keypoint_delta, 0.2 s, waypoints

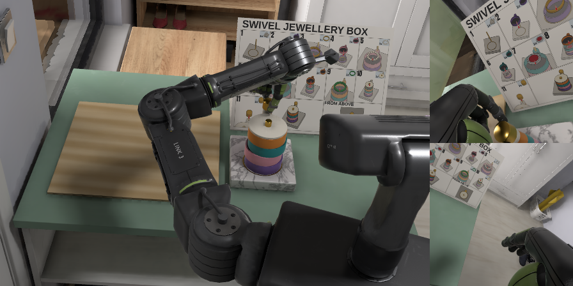R 501 631 771, 0 100 0, 30 0 95, 96, tips 15 -12 123, 21 106 124, 4 106 125, -13 107 122, -28 104 102. L 183 777 1073, 0 100 1, 36 1 -93, 11, tips 11 -29 124, 19 -66 125, 7 -44 64, -10 -42 57, -22 -41 51. Base. Camera 951, 4 65 76, 100 -7 0

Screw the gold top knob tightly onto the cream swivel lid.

R500500500 L499499500497501509505501488t505491498i498507498m500501509r500501508l501501507 B500500500
